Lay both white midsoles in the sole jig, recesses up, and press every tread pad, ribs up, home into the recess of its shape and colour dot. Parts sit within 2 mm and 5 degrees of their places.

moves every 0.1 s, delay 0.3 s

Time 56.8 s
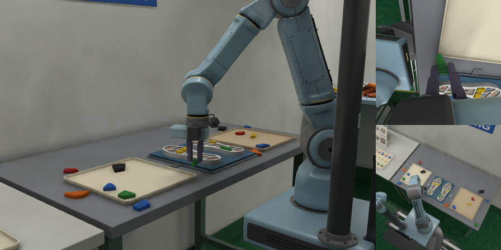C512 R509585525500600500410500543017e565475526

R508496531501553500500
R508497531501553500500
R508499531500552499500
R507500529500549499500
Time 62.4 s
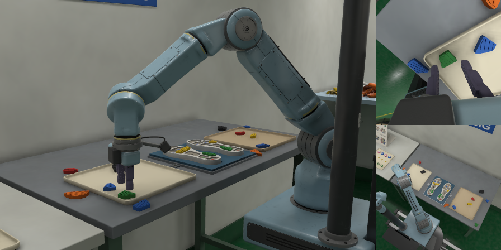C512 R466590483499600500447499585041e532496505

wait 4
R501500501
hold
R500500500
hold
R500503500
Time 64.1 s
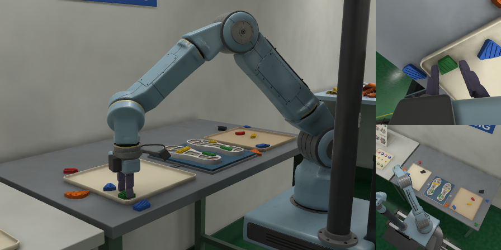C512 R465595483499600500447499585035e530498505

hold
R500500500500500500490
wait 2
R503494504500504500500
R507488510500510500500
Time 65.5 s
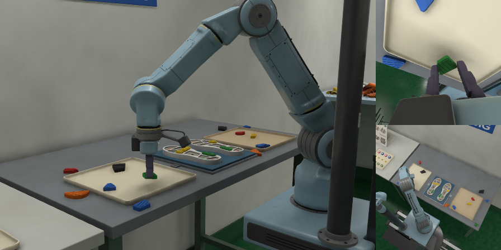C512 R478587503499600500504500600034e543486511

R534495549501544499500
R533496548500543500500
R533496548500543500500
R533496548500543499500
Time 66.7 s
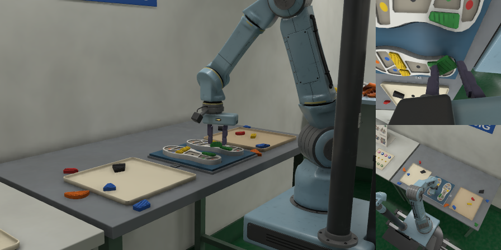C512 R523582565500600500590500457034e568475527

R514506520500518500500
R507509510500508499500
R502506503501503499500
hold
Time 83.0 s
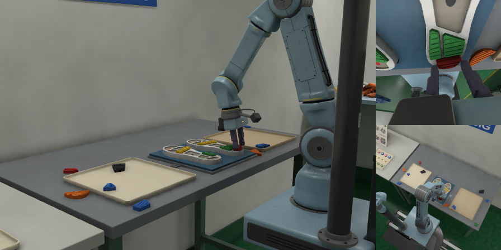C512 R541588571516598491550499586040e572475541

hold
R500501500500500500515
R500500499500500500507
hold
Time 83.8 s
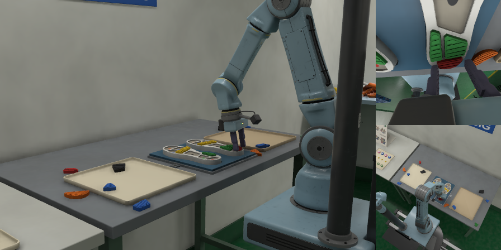C512 R541589570516598491550499586047e571475541

R501493502499502499500
R503487504498506498500
R508486509496516495500
R513489515494526492488
R516493520491533491500
R517496521488536491500
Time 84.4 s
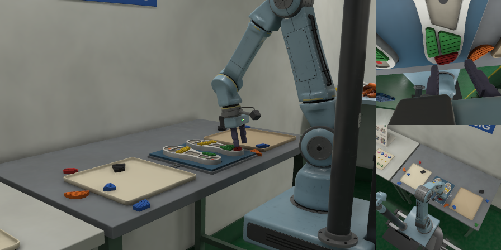C512 R542586572518598488556500583047e572474541

R517501521487537493500
R516505521487536495500
R512510518488530497500e488514531
R509514514490523498500
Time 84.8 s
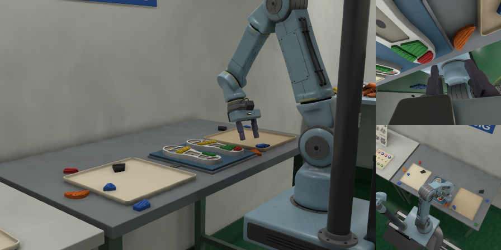C512 R549583580518592464589500545046e570477548

R505514508495514499500
R503512503
R500507499500501500500
R500503500
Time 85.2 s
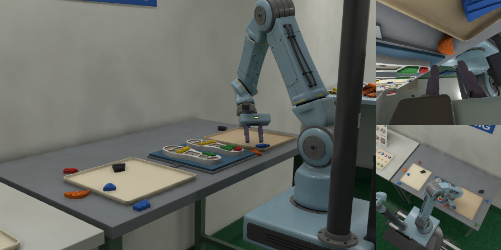C512 R555588587503584445600500505035e565483561

R500500500
hold
hold
hold
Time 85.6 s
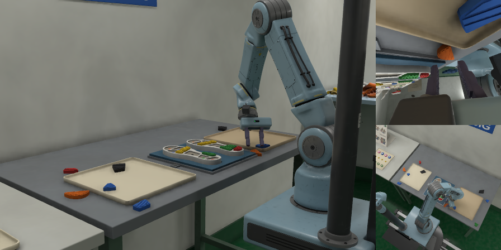C512 R555590587502583445600500502035e563484565

R500506500
R500512500
R500512500
R501508500500500500485
R502504500
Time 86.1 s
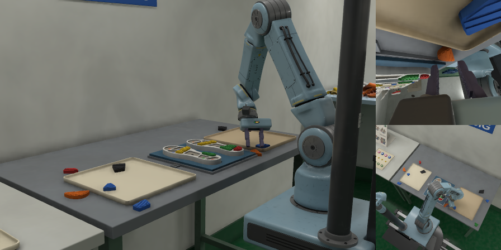C512 R555592587502584445600500503035e563485565

R502502500
hold
hold
R501492500
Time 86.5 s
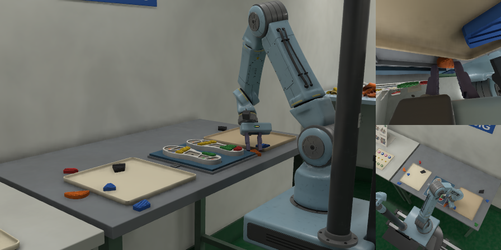C512 R555595587502583445600500503028e561486567

R498483500500501500490
R483475498500505500500
R466473498500510500500
R451475497500515500500
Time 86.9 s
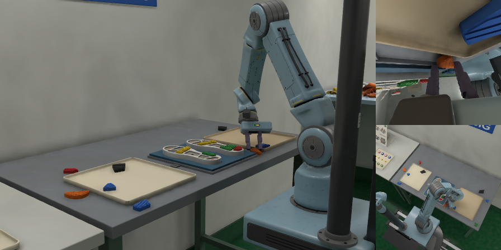C512 R555591587501584445600500502028e563485565

R442481496500519500500
R438487496499521501500
R437490496500521501500
R437493497500521501500
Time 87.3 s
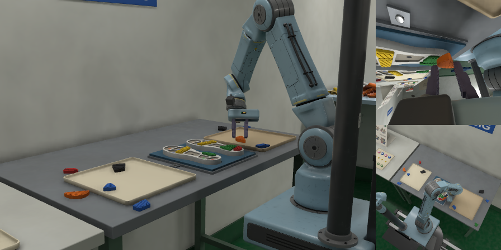C512 R539582586492584446599499485028e563482559

R436496497500521501500
R437500498500521501500
R440503497500520500500
R449508498500518500500
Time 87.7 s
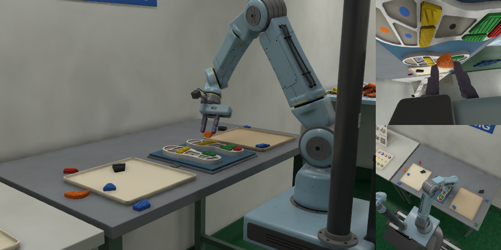C512 R512578585476584451589500455028e557483555

R459513499501514501500
R477515500501508501500
R492513500
R499508501500501500500
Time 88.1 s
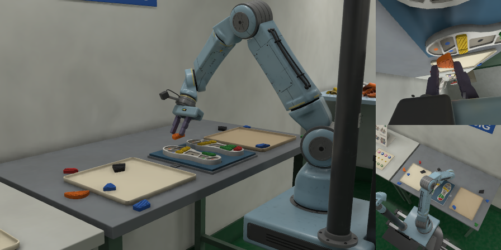C512 R486580583462584460573500431028e544489551

hold
hold
hold
hold
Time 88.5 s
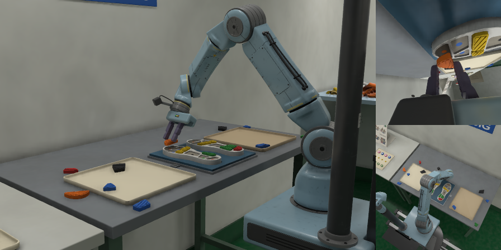C512 R484584583461583461571500429028e542490552

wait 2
R500504500500501500500
R500507501e495503499
R500508501
R500506500
R500505500
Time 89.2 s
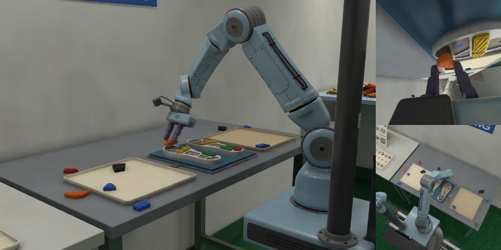C512 R484585584460584462570500428028e542491552

R500505500
R500506500
R500507500
hold
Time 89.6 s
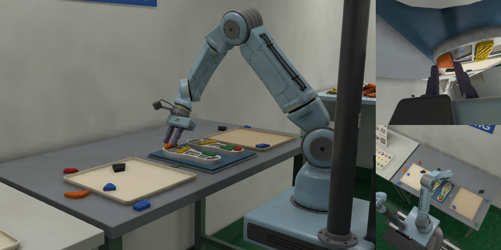C512 R484588584460584462570500428028e540492552

hold
R500502500500500500514
R499501501500500500507
R499500501
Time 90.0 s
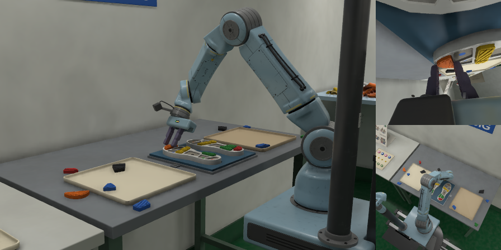C512 R484589584460583462570500429028e539492553

hold
hold
hold
hold
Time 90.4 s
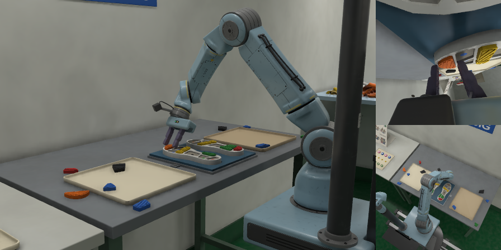C512 R484589584460583462570500429035e539493553

hold
R499492497
R497485491501499499500
R491485476504495497500
R483489461506491494505
R478493448508489493500
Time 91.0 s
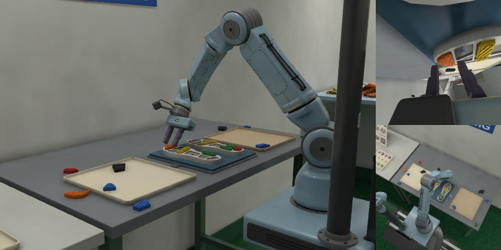C512 R483585582461584462570500429035e541491551

R476495443509487493500
R476498441510487493497
R475500441510487493500
R475500441510487494500
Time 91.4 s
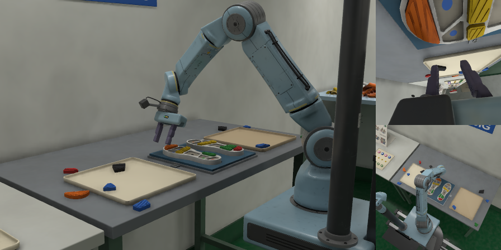C512 R474582562475591466581501441040e539489537

R475501441511487495500
R475503442511487495500e485514458
R475504441511487496500e484518457
R475506443511487497500
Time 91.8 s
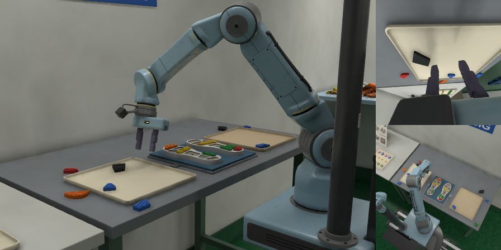C512 R465582540488596476590501456037e536490524

R476507446511488497500
R479510453510490497500
R483512462507492499500
R490512478504495500500
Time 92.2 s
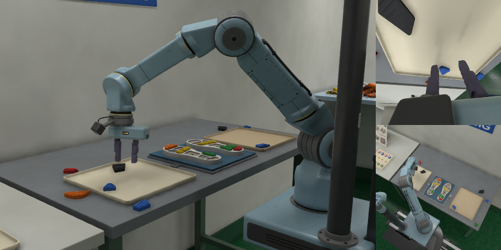C512 R454583515497600491597501474037e529498507

R496512491502497500500
R499507498
R500503500
R500501500
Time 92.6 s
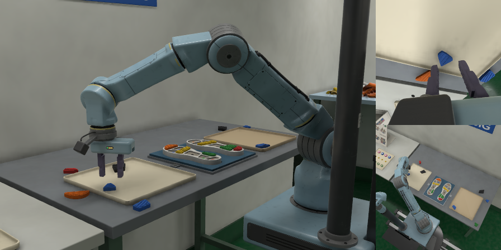C512 R448588501499600501599501484037e524507496

hold
hold
hold
R499506501
R499512501
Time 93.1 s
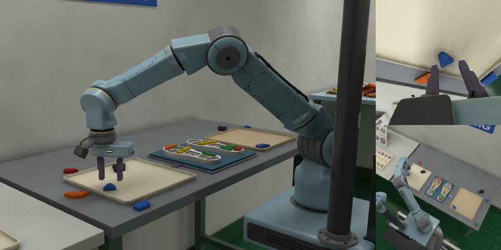C512 R447590501499600501599501485037e523508495

R500513500
R501508500500500500484
R501504500
R502502500
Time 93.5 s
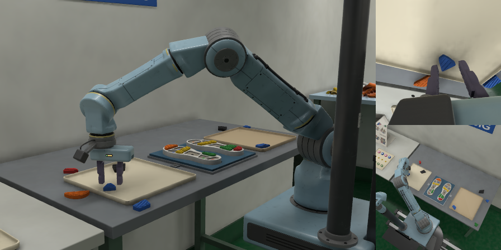C512 R447594501499600501599501485037e522509495

hold
hold
hold
hold
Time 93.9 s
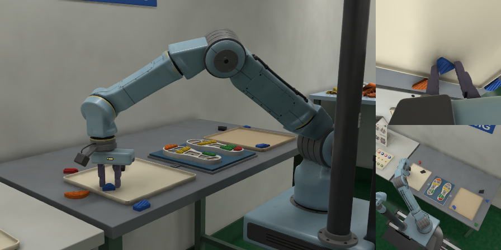C512 R448595501499600500599501485029e522509495

hold
R503494504
R507488510500499500500
R515484524500497500500
R523486537500495500500
R530488547500494500500
R534490551500494499500
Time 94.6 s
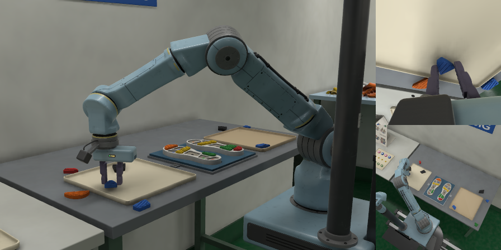C512 R450591504499600501599501486029e525505498

R536491553500494499500
R536492554501494500500
R535493554501493500500
R535494554500493499500
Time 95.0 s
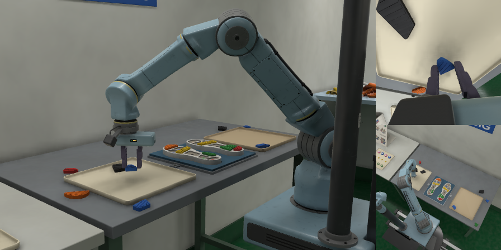C512 R461587522499600500600501494029e531496506

R536495554500494499500
R536496554500494499500
R536496554500493499500
R535497554500493500500
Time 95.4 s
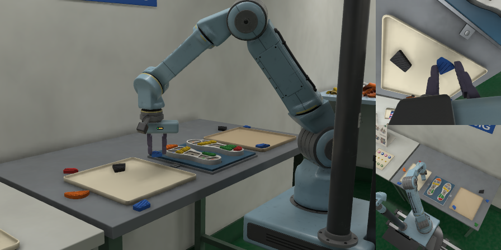C512 R477584545499600501600500504029e540488519

R535497553500494500500
R535498554501494500500e510497522
R534499553501494500500
R534500551500494500500
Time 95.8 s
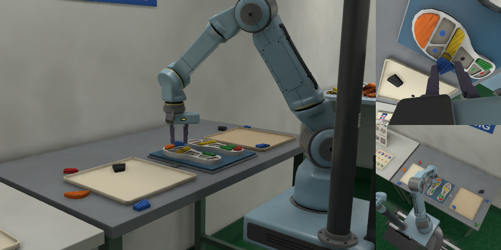C512 R493582569500600500599500514029e547483531

R529501544500494499500
R524503536501495499500
R514506522
R507508511500499500500
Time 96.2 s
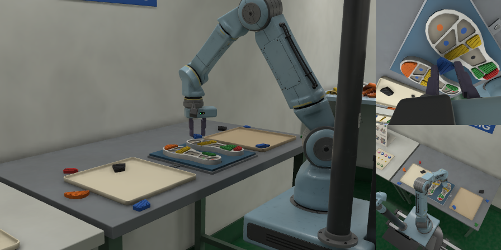C512 R508582591500600501597500524029e551482541

R502506503
hold
hold
hold
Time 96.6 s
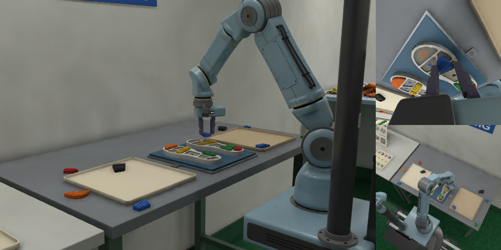C512 R515584602501600501596499528029e551484548

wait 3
R499504500
R499508500
R500509500
R500506500
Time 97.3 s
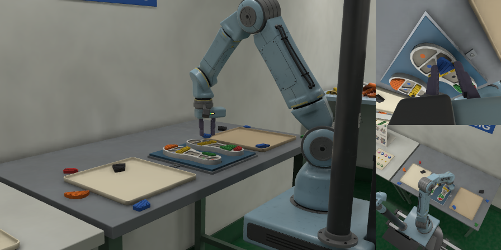C512 R515585602501600501596499528029e551484548

R500505500
R500505500
R500506500
R500505500
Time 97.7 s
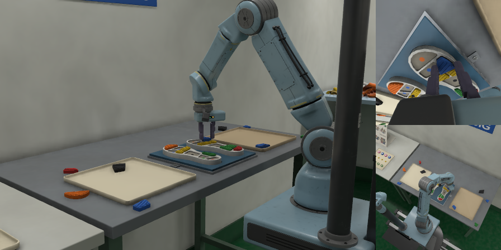C512 R515588602501600501596499528029e550485549

R500504500
hold
hold
R499502500500500500515
R499501499500500500507
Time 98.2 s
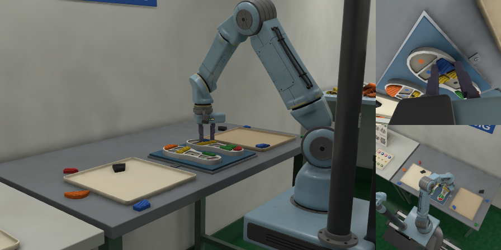C512 R515590602501600501596499528029e549486550

R499500499
hold
hold
hold
hold
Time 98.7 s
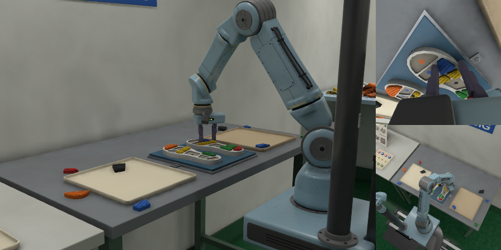C512 R515590602501600501596499528036e548486549

hold
R501492502
R504484506500497500500
R512485520500489501500
R521490536499480500505
R529494547499474500500
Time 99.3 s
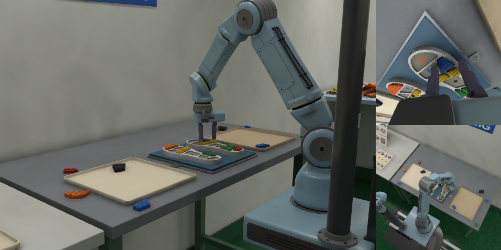C512 R516586603501600501595499530036e550484549

R531496551500471501500
R532497553500471501497
R533498553500471500500
R533499553500470500500
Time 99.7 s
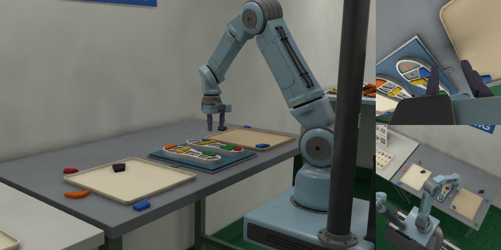C512 R527583622500600501579499562041e556486561

R533501554500469500500
R533502554500470500500
R533502553500470500500e516520537
R532503553501470501500e517523537
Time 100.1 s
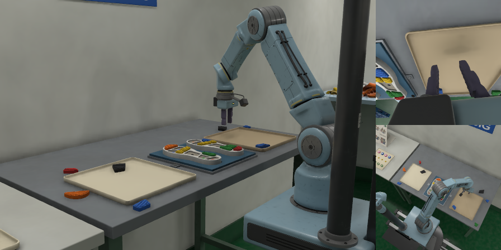C512 R539582642500600500549500587038e561489573

R532504553501470501500
R532506552501471500500
R531507550500472500500
R526509543500475500500
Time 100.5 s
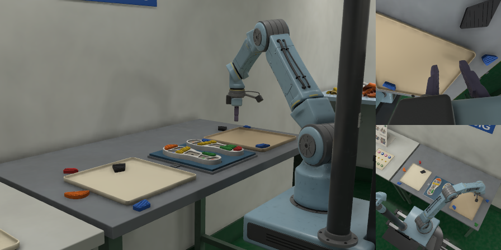C512 R554583665500600500506500600038e569498590

R521512535501480500500
R512512521501488500500
R505511509500495501500
R501507502
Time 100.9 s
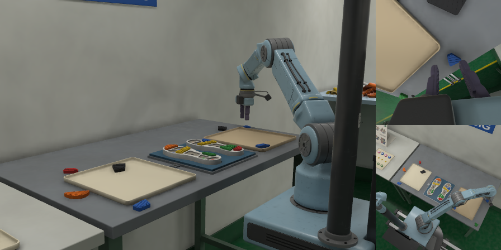C512 R567587685501600500467500594038e578513606

hold
hold
hold
hold
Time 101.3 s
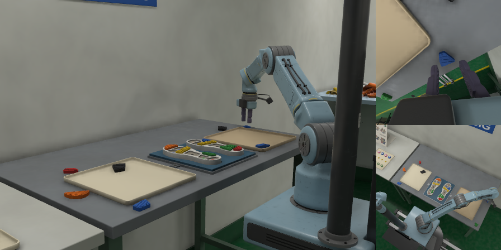C512 R569591689500600500460500592038e580519611

R500507500
R499513500
R499513500
R500508501501500499485
R500504501
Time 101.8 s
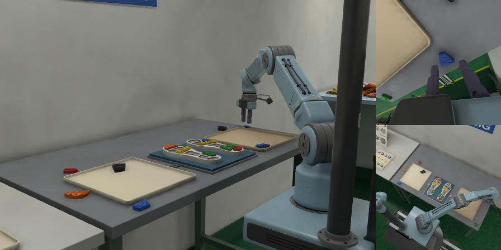C512 R569592689500600501460499592038e580519611

R499502502500500500500
hold
hold
hold
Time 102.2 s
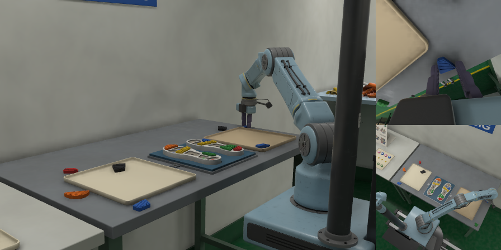C512 R569596689501600501460499592031e580521611

R499491499500500500490
R497483495500501500500
R486481479500506500500
R475486462500511500500
